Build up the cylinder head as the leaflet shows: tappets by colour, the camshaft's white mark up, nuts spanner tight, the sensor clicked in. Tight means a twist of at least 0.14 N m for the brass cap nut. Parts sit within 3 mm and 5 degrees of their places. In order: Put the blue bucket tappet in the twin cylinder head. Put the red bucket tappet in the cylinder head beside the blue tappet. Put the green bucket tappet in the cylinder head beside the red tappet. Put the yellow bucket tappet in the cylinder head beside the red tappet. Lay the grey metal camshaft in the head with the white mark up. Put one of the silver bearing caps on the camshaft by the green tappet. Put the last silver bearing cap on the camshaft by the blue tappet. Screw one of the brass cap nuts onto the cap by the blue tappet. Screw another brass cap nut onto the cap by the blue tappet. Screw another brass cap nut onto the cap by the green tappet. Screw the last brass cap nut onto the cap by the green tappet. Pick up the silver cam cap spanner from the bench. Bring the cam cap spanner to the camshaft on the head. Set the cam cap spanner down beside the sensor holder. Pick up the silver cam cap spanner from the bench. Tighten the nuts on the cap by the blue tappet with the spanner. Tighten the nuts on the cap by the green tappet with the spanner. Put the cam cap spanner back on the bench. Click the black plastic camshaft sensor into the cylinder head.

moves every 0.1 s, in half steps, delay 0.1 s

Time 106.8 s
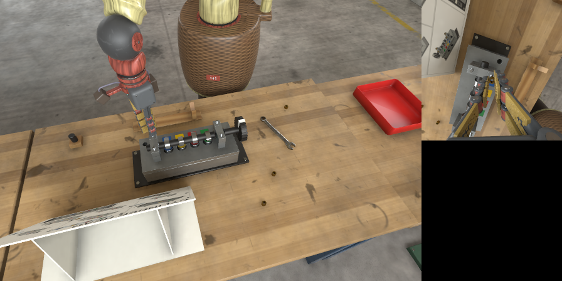C554 R456637359500600500442500582011e483500436

R501504503
R503502503
R503502503
R503502503
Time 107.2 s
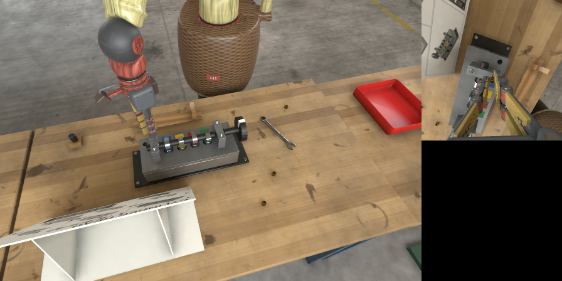C554 R456638359500600500442500582011e482500435

R503502503
R501504503
R501508503500500500500
R501510503
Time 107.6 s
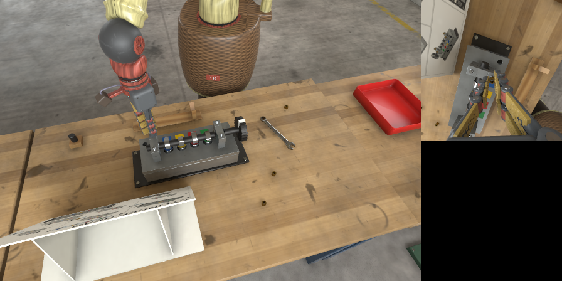C554 R456639359500600500442500582011e483500435

hold
R501502503
hold
hold
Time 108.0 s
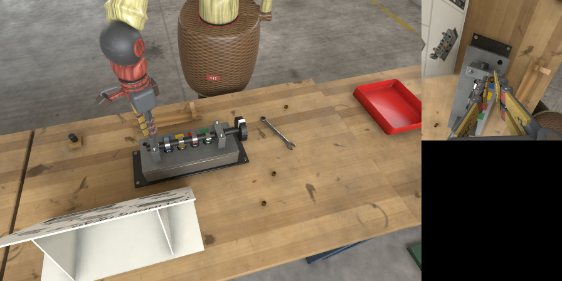C554 R455640359500600500442500582011e482501434

R501500503500550500500
R501498503498600499500
R501498503498626499500
R501498503498628499500
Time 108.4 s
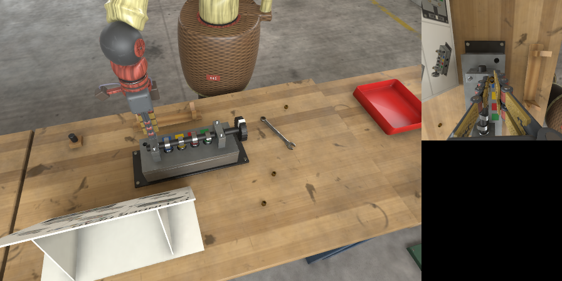C554 R455640359500600500482500598011e482501434

R501498503499628497500
R503498503499630497500
R503498503498630499500
R503498503498628499500
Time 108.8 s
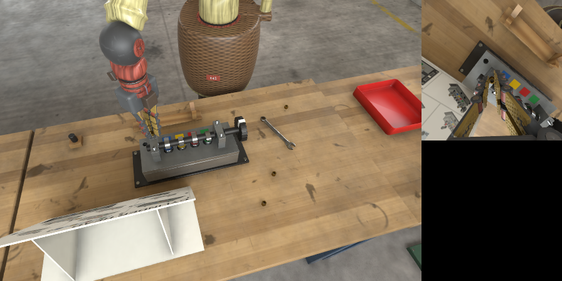C554 R455640359500600500566500575011e482501434

R503498503499628497500
R503498503499628497500
R503498503499628497500
R504498502499628497500
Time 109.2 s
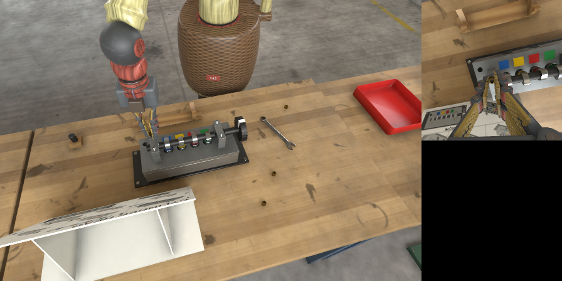C554 R455640360500600500600500496011e482501434

R504498502499630497500
R502498501498630499500
R502498501498628499500
R502498501498628499500
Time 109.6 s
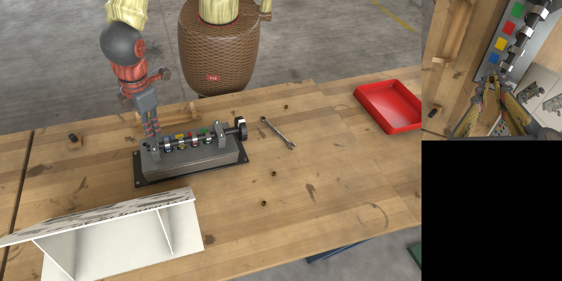C554 R455640360499600501559501419011e482501434

R502498501496628498500
R502498501496628498500
R502498501498628499500
R502498501498628499500
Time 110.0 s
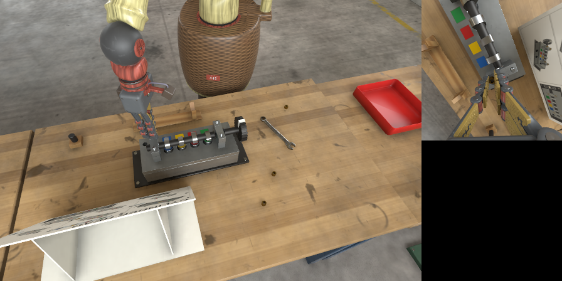C554 R455640360500600500474500403011e482501434

R502498501498628499500
R502498501498630499500
R501498503498630499500
R501498503498620499500
